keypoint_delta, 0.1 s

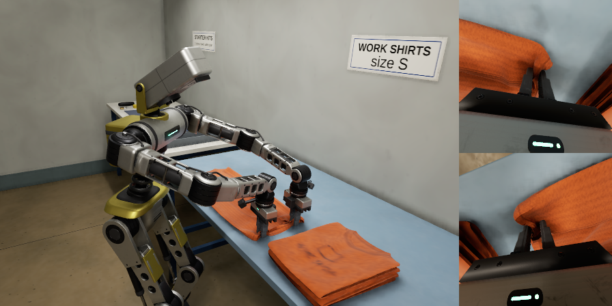R 136 708 1082, -2 100 4, -45 -4 89, 20. L 274 707 1164, -2 100 4, 50 4 -86, 13. Base. Camera 724, 1 34 94, 100 -2 0

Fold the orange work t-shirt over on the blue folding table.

R501504499497500503501500495 L500503500498500504502500496 B500500500
